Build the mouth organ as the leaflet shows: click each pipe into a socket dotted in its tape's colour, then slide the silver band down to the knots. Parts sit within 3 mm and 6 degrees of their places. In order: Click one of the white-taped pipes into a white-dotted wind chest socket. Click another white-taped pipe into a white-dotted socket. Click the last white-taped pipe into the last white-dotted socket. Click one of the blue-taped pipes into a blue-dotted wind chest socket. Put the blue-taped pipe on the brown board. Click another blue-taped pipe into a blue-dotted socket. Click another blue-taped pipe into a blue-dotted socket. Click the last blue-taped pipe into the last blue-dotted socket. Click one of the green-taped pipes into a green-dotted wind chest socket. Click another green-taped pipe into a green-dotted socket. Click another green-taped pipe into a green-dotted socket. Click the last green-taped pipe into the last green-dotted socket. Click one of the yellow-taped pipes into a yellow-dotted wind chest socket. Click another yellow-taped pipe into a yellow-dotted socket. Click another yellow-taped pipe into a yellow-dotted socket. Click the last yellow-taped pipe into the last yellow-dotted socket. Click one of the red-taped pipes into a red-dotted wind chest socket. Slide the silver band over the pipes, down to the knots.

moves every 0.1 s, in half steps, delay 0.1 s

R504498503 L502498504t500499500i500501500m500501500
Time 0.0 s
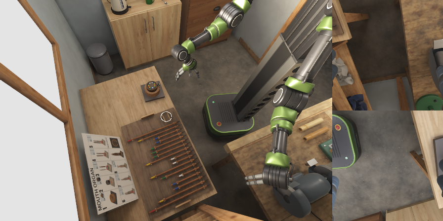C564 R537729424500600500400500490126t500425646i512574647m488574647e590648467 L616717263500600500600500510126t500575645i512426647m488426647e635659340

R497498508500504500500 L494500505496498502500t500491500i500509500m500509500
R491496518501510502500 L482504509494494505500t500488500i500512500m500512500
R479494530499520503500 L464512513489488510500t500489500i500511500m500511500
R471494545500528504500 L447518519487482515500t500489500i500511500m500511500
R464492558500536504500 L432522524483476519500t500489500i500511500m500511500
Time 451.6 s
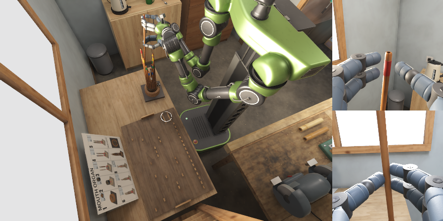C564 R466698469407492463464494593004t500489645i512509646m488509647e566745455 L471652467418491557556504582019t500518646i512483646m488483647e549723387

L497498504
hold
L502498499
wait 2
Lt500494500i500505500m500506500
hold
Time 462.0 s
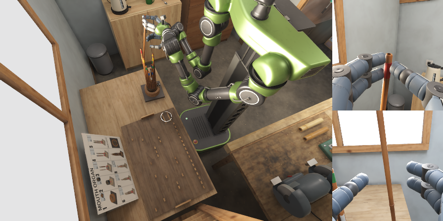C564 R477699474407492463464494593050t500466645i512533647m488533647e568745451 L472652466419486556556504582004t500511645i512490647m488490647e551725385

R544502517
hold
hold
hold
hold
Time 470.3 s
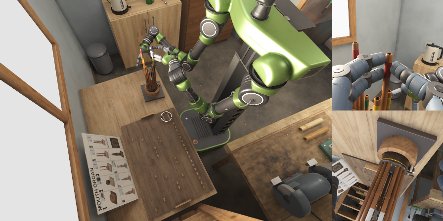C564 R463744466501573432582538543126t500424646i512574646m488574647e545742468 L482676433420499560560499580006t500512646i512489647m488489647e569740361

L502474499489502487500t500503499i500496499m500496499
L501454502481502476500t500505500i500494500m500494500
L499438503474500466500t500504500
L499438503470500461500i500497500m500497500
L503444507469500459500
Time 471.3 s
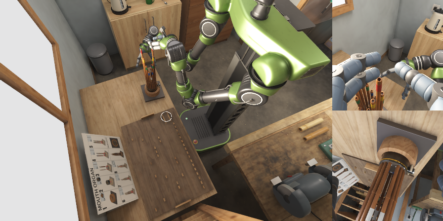C564 R463744466501573432582538543126t500424646i512574646m488574647e545742468 L483663436428541556561500579018t500518645i512483647m488483647e540721378

L507520501
L504528498500500500500
L502530499
L502526499
L499526498
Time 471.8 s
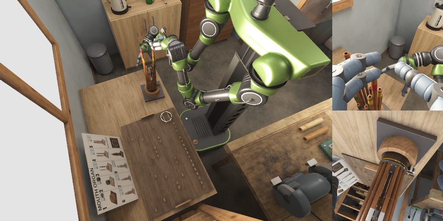C564 R463744465501573432582539543126t500424646i512574646m488574647e545742468 L484666437428542555561501579017t500518645i512483647m488485645e543723377

L499520498
L497500499m500496503
L498480501
L498476501m500495503
Lm500496502
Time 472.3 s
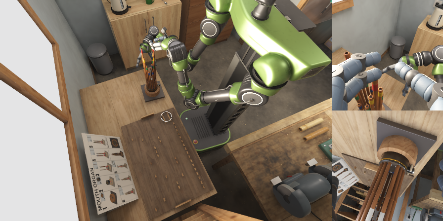C564 R463745466501573432582538543126t500424646i512574646m488574647e544742468 L484666437428543555561501579018t500518645i512483647m488483647e541721378

Lm500499500
Lm500501499
Lm500502499
hold
L505496493t500508500i500492500m500492500
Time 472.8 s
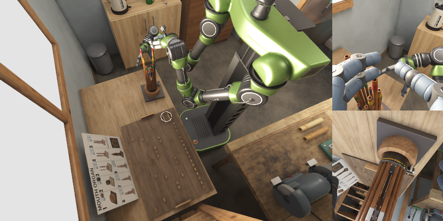C564 R463744466501573432582539543126t500424646i512574646m488574647e545742468 L484664437428543555561500579019t500518645i512483647m488482647e540721378

L516492483t500517500i500483500m500484500
L528500466500502500500t500524500i500476500m500476500
L535518449497504499500t500527500i500473500m500473500
L539550434495506498500t500525500i500474500m500474500
L538578422495508498500m500483499
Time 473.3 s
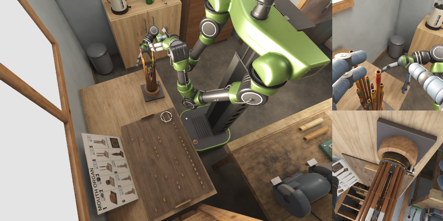C564 R463744466501573432582538543126t500424646i512574646m488574647e545742468 L488665432429543555562501579073t500546646i512456647m488456648e542723374

L535600416496508500500i500491499m500491499
L532614415497508499500
L530620419497508499500
L527624422498508501500
L523626424498508501500
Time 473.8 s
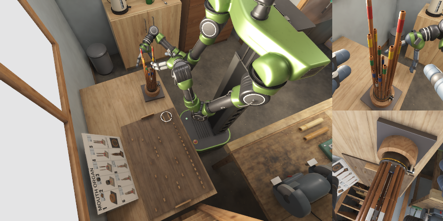C564 R463744465501573432582538543126t500424646i512574646m488574647e545742468 L494686415432545558566502575097t500558646i512443647m488444647e561738357

L521628425498508501500
L520628428499508503500
L519630429499506503500
L520630430500506504500
L518632431500506504500
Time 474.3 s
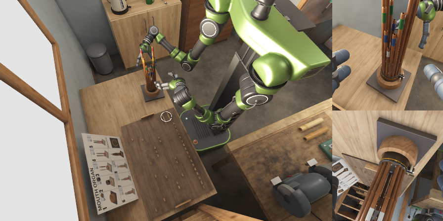C564 R463744466501573432582538543126t500424646i512574646m488574647e545742468 L497712401435544562570504571097t500558646i512443646m488444647e588745349

L518632431500506504500
L517632434500506504500
L515632435501504506500
L514634438501504506500
L514634438501502506500
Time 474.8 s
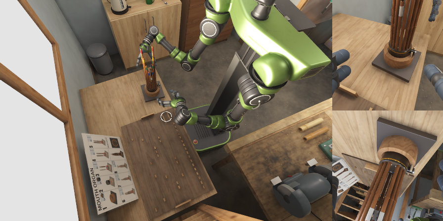C564 R463744466501573432582538543126t500424646i512574646m488574647e544742468 L500739387436541565573506568097t500558646i512443646m488443647e604745350

L513634440499502507500
L513628445499502507500
L512616452499500507500
L509596464499500507500
L507574474
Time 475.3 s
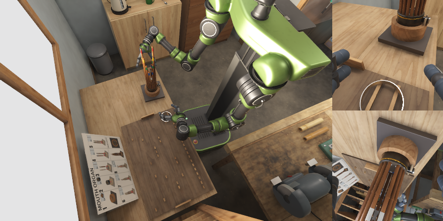C564 R463744465501573432582538543126t500424646i512574646m488574647e544742468 L502763377435537566574509567097t500558646i512443646m488443647e608745352

L506550484
L503528492499500503500
hold
hold
hold
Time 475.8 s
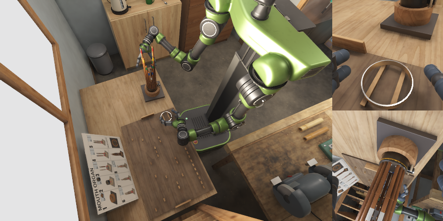C564 R463744465501573432582538543126t500424646i512574646m488574647e545742468 L502773373434535566573511567097t500558646i512443646m488443647e608745352

L502498499
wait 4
L500500500
hold
hold
hold
L499504503
L497508504
L495514504499500498500
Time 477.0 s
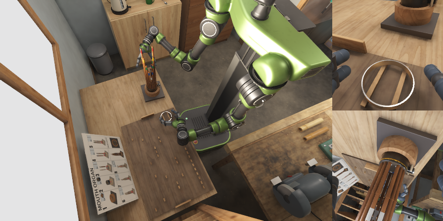C564 R463744465501573432582538543126t500424646i512574646m488574647e544742468 L502774374434535566573512567097t500558646i512443646m488443647e607745352

L497516504
L499524503
L500528500
L502528499
L502522499
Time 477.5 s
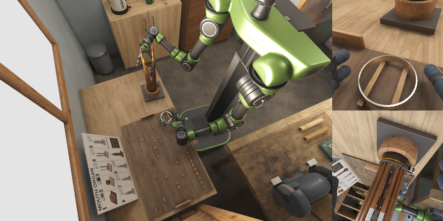C564 R463744465501573432582538543126t500424646i512574646m488574647e545742468 L501778374434536566574511567097t500558646i512443646m488443647e606745352

hold
L502506499
hold
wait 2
Lt500489500m500514500
hold
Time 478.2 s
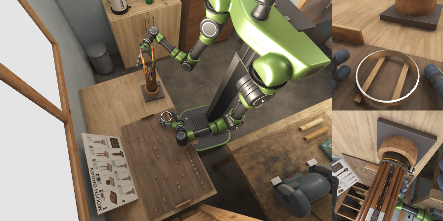C564 R463744465501573432582538543126t500424646i512574646m488574647e545742468 L501781374434536566573511567097t500557646i512443646m488444647e606745352

hold
hold
Lt500497500m500506500
Lt500495499m500508499
Lt500494499m500511499
Lt500493499m500512499
Lt500492500m500514499
Lt500491500m500515499
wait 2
L496486506
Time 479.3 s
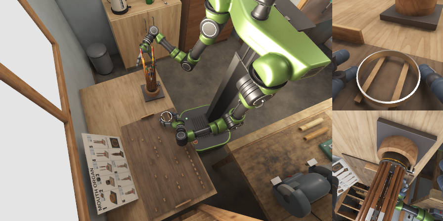C564 R463744465501573432582538543126t500424646i512574646m488574647e545742468 L501781374434536566573511567081t500548645i512443646m488456646e606745352

L488472512
L478450524
L469430533
L462406541
L456388546
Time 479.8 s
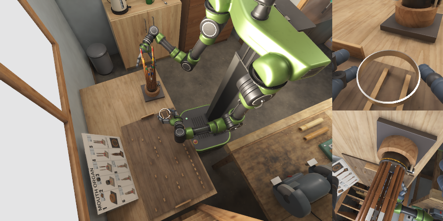C564 R463744465501573432582538543126t500424646i512574646m488574647e545742468 L497773378434537566573511567081t500548645i512443646m488456646e605745351

L457376548
L457368550501502502500
L461364548501504502500
L465360546
L470358543501504502500
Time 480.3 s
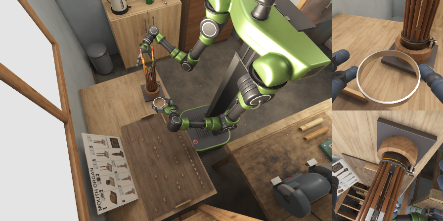C564 R463744465501573432582538543126t500424646i512574646m488574647e545742468 L487745389435537566574512566081t500548645i512443646m488456646e593745348

L475358541501504502500
L479356539501506502500
L482356536
L485354534500506500500
L490354534502506499500
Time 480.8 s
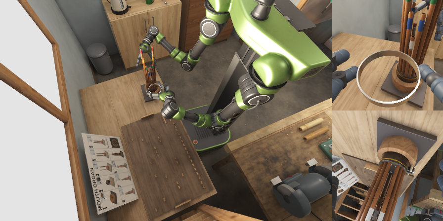C564 R463744466501573432582538543126t500424646i512574646m488574647e545742468 L482716397437537568576512564081t500548645i512443646m488456646e575743348

L492354535503506501500
L495354536501506502500
L496354538501508502500
L498356541501508502500
L498358546500508500500
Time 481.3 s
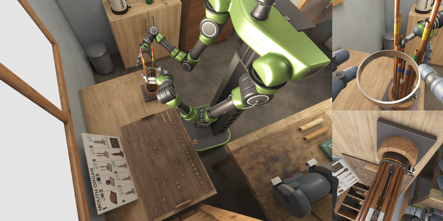C564 R463744466501573432582538543126t500424646i512574646m488574647e545742468 L481686405440537571579512560081t500548645i512443646m488456646e551734351

L498364555500508500500
L491378573500508500500
L484398590501510502500
L477434598503508501500
L475466595503506501500
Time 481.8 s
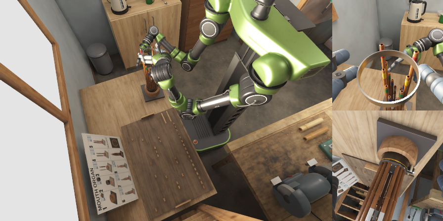C564 R463744466501573432582538543126t500424646i512574646m488574647e545742468 L478665418444537574582512556081t500548645i512443646m488456646e534721359

L475494577
L481506556501502502500
L487508533
hold
hold
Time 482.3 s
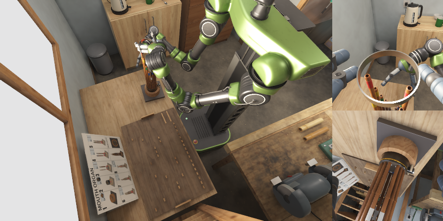C564 R463744466501573432582538543126t500424646i512574646m488574647e545742468 L474664432446536576583512554081t500548645i512443646m488456646e531716368

hold
hold
hold
L504498498
hold
L505498497
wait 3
L502502499499502498500
L500506500497502499500
L500512500
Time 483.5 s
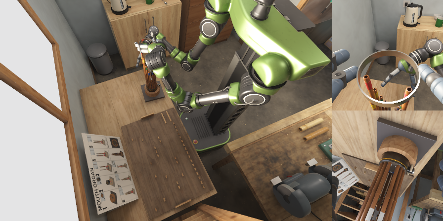C564 R463744466501573432582538543126t500424646i512574646m488574647e545742468 L474664432446536576583512554081t500548645i512443646m488456646e531716368

L502518499
L502520499
L504522498
L504526498
L504528498
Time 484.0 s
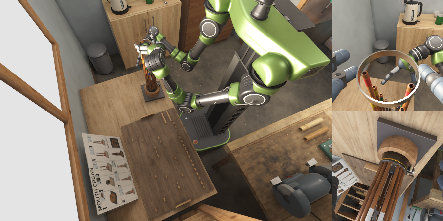C564 R463744466501573432582538543126t500424646i512574646m488574647e545742468 L473668432446537576584512553081t500548645i512443646m488456646e533718367

L504520498
L504512498
hold
hold
hold
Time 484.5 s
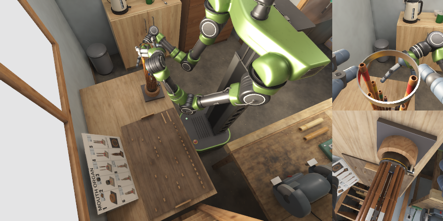C564 R463744466501573432582538543126t500424646i512574646m488574647e545742468 L473672432446537576584512553081t500548645i512443646m488456646e535720367

L504508498
L504518498
L504534498
L504548498
L504564498
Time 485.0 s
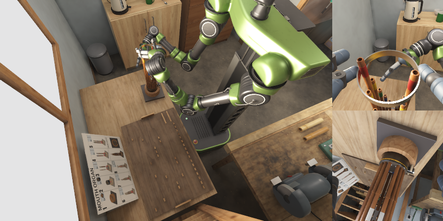C564 R463744466501573432582538543126t500424646i512574646m488574647e545742468 L473676432446537576584512553081t500548645i512443646m488456646e538723366

L502576499
L502584499
L504588498
L504590498
L504590498
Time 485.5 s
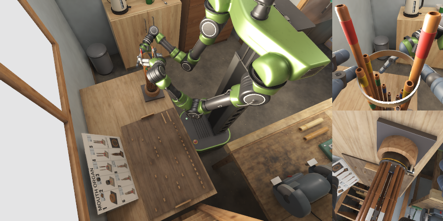C564 R463744466501573432582538543126t500424646i512574646m488574647e545742468 L473693432447537576584512553081t500548645i512443646m488456646e548730363

L503590496
L503590496
L503590496
L502588499
L504590498
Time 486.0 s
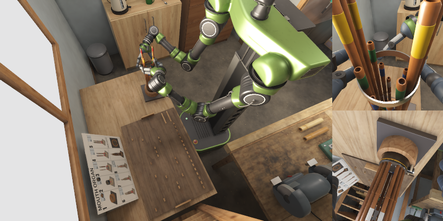C564 R463744466501573432582538543126t500424646i512574646m488574647e545742468 L473710432446537576584512553081t500548645i512443646m488456646e556735361

L504590498
L504590498
L502588499
L504580498
L504568498
